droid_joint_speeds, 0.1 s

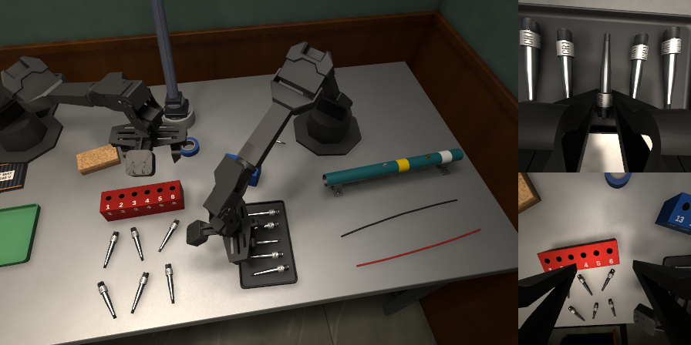R joints 64 49 23 1 112 62, 292 14 172, -4 -5 -100, -4 100 -5, 66. L joints 39 35 81 -14 77 -42, 437 223 16, -1 32 -95, 100 6 1, 16. Camera 739 224 766, -56 3 -82, 4 100 1

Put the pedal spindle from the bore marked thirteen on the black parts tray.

[0.00, 0.00, 0.00, 0.00, 0.00, 0.00, 0.00, 0.00, 0.00, 0.00, -0.01, 0.00, 0.00, 0.53]
